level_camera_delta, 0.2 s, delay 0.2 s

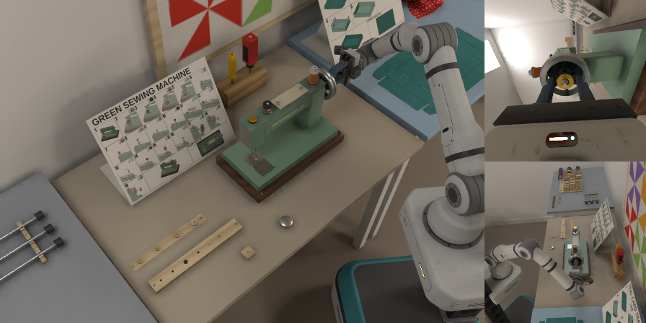R 278 1103 1175, -75 0 -66, 0 100 -1, 43. Base. Camera 2079, 0 79 61, 100 0 0

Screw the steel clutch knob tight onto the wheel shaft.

R511500510500500500512 B500500500
